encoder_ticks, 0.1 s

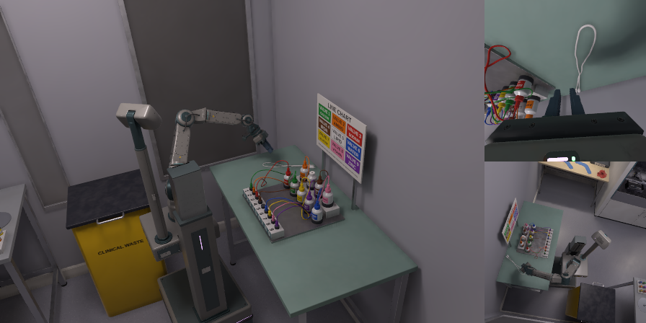R joints 27 46 -69 93 17 43 -142, 135 -592 136, -44 -42 -80, 77 -63 -10, 17. Torso joints 427. Base. Camera -1606 340 1295, 78 -33 -53, -44 -89 -9
2359,2573,1260,3109,2244,2541,427,17,427,0,0,2048

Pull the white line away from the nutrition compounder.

2446,2550,1367,3102,2308,2487,327,17,427,0,0,2048
